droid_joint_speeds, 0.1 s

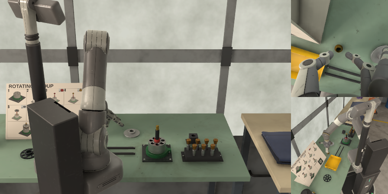R joints -40 24 14 118 -21 45 71, 345 368 62, 0 -1 -100, 92 -38 0, 36, tips 0 -31 176, 30 124 157, 0 29 178, -30 125 157. Torso joints 760. Camera -634 -1078 1088, 61 66 -44, 74 -67 1

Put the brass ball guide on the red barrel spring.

[0.00, 0.00, 0.00, 0.00, 0.00, 0.00, 0.00, 0.76, 0.000, 0.000, 0.000, 0.000, 0.000, 0.000, 0.000, 0.000, 0.000, 0.000, 0.000, 0.000, 0.000]
